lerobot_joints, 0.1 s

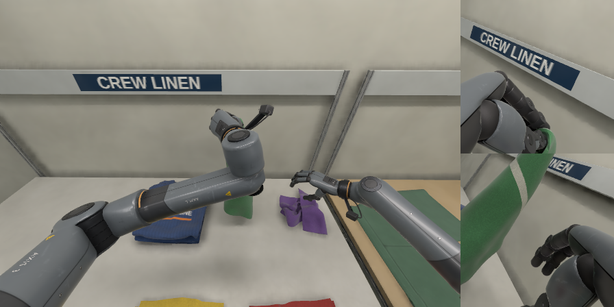R joints -1 59 0 104 109 -41 -54, 572 -319 1046, 39 37 -84, 60 59 54, 52, tips 17 13 123, 27 81 124, 6 81 124, -16 81 121. L joints 63 23 -59 107 -12 -97 139, 622 -65 1326, 80 -44 -42, -56 -79 -25, 0, tips 14 -38 124, 24 -51 125, 6 -54 126, -13 -48 121. Torso joints 788. Base. Head -5 36. Camera 137 -8 1559, 81 -7 -59, -9 -100 0
{"right_j1.pos": -1.4, "right_j2.pos": 58.9, "right_j3.pos": -0.1, "right_j4.pos": 104.1, "right_j5.pos": 108.8, "right_j6.pos": -41.2, "right_j7.pos": -54.3, "right_grip.pos": 54, "right_thumb_x.pos": 17.1, "right_thumb_y.pos": 12.9, "right_thumb_z.pos": 123.2, "right_index_x.pos": 26.7, "right_index_y.pos": 81.3, "right_index_z.pos": 124.2, "right_middle_x.pos": 5.6, "right_middle_y.pos": 81.0, "right_middle_z.pos": 124.4, "right_ring_x.pos": -15.6, "right_ring_y.pos": 80.8, "right_ring_z.pos": 121.3, "left_j1.pos": 62.8, "left_j2.pos": 22.9, "left_j3.pos": -58.8, "left_j4.pos": 106.7, "left_j5.pos": -12.0, "left_j6.pos": -97.1, "left_j7.pos": 138.5, "left_grip.pos": 0, "left_thumb_x.pos": 13.7, "left_thumb_y.pos": -37.9, "left_thumb_z.pos": 123.6, "left_index_x.pos": 23.8, "left_index_y.pos": -50.9, "left_index_z.pos": 125.1, "left_middle_x.pos": 5.6, "left_middle_y.pos": -53.7, "left_middle_z.pos": 125.6, "left_ring_x.pos": -12.6, "left_ring_y.pos": -47.5, "left_ring_z.pos": 121.3, "t1.pos": 788.4, "forward.pos": 0.0, "left.pos": 0.0, "turn_left.pos": 0.0, "pan.pos": -4.9, "tilt.pos": 36.0}

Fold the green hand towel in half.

{"right_j1.pos": -1.4, "right_j2.pos": 58.9, "right_j3.pos": -0.1, "right_j4.pos": 104.2, "right_j5.pos": 108.9, "right_j6.pos": -41.3, "right_j7.pos": -54.3, "right_grip.pos": 54, "right_thumb_x.pos": 17.0, "right_thumb_y.pos": 13.0, "right_thumb_z.pos": 123.2, "right_index_x.pos": 27.0, "right_index_y.pos": 81.3, "right_index_z.pos": 124.2, "right_middle_x.pos": 5.6, "right_middle_y.pos": 81.1, "right_middle_z.pos": 124.4, "right_ring_x.pos": -16.1, "right_ring_y.pos": 80.9, "right_ring_z.pos": 121.4, "left_j1.pos": 64.4, "left_j2.pos": 20.4, "left_j3.pos": -56.4, "left_j4.pos": 105.3, "left_j5.pos": -7.3, "left_j6.pos": -101.9, "left_j7.pos": 134.9, "left_grip.pos": 0, "left_thumb_x.pos": 23.4, "left_thumb_y.pos": -79.4, "left_thumb_z.pos": 99.7, "left_index_x.pos": 21.9, "left_index_y.pos": -24.6, "left_index_z.pos": 111.3, "left_middle_x.pos": 5.6, "left_middle_y.pos": -39.1, "left_middle_z.pos": 118.0, "left_ring_x.pos": -13.1, "left_ring_y.pos": -48.0, "left_ring_z.pos": 120.9, "t1.pos": 788.4, "forward.pos": 0.0, "left.pos": 0.0, "turn_left.pos": 0.0, "pan.pos": -4.9, "tilt.pos": 36.1}
